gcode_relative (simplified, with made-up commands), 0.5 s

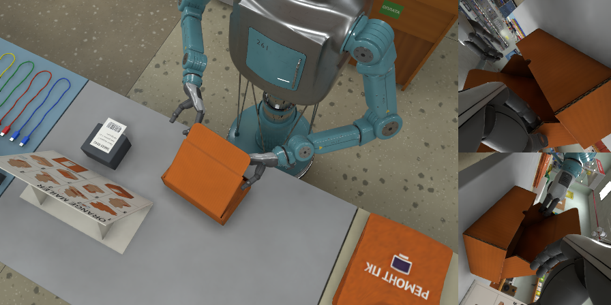R 431 -162 976, 93 -14 -33, 21 96 16, 58, tips 15 9 125, 21 84 125, 5 81 126. L 490 110 958, 99 3 -16, -4 100 -8, 0, tips 14 -38 124, 21 -50 124, 4 -53 122. Base. Camera 835 305 2170, -32 -22 -92, -54 84 -1

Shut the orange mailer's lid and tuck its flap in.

T1 G91 G1 X60.5 Y-28.0 Z19.8 A12.9 B26.5 C-16.2 S96.0
T1 M100 (thumb) -0.1 -12.7 -1.4
T1 M100 (index) -0.1 15.8 -1.9
T1 M100 (middle) -0.2 17.5 -0.8
T2 M100 (thumb) 0.5 -8.3 -3.2
T2 M100 (index) -0.6 5.2 -2.4
T2 M100 (middle) 0.6 3.5 -1.5
